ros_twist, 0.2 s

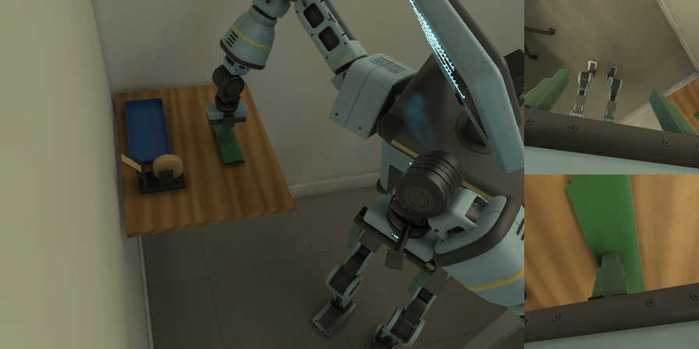R 162 -616 31, 1 -1 -100, -82 57 -1, 0. L 432 -7 335, 0 0 -100, 0 -100 0, 110. Base. Camera 891 35 963, -55 -37 -74, -64 76 10

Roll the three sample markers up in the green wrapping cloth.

right_twist: {linear: {x: -0.095, y: 0.066, z: -0.004}, angular: {x: 0.00, y: 0.00, z: 0.00}}
right_gripper: {position: 0.000}
left_twist: {linear: {x: 0.000, y: 0.000, z: 0.000}, angular: {x: 0.00, y: 0.00, z: 0.00}}
left_gripper: {position: 0.110}
cmd_vel: {linear: {x: 0.000, y: 0.000}, angular: {z: 0.00}}
